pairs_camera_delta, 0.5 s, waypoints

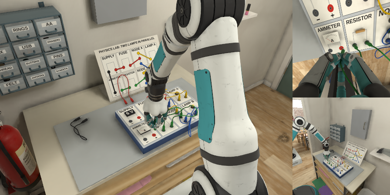R 36 114 939, -1 77 63, 82 37 -44, 6, tips 0 -10 148, 8 -2 146, 6 10 148, -6 9 148, -10 -3 148. Base. Camera 811, 1 -77 -63

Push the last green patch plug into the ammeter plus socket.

position x=-7 y=+17 z=+3 grip=-6 thumb thumb_x=+0 thumb_y=+5 thumb_z=-2 index index_x=-6 index_y=+2 index_z=-4 middle middle_x=-4 middle_y=-6 middle_z=-3 ring ring_x=+3 ring_y=-4 ring_z=-2 little little_x=+4 little_y=+2 little_z=-2 | base forward=+0 left=+0 turn_left=+0.0
